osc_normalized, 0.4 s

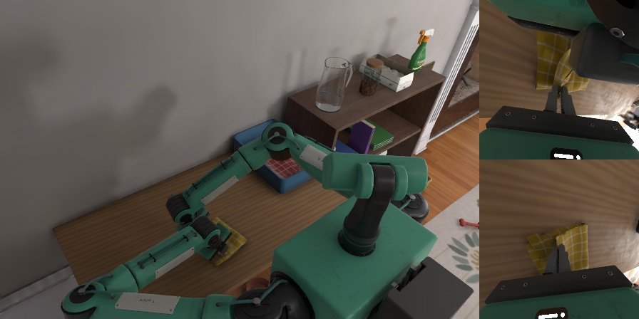R 561 72 48, 6 -41 -91, 18 -89 42, 3. L 451 66 54, 12 -41 -91, 17 -89 42, 8. Base. Camera -176 545 1158, 57 -49 -66, -62 -78 4

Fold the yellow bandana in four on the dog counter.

[-0.011, 0.069, -0.114, -0.076, -0.023, -0.004, 0.94, -0.013, 0.080, -0.139, -0.084, -0.019, 0.004, 0.88, 0.000, 0.000, 0.000]
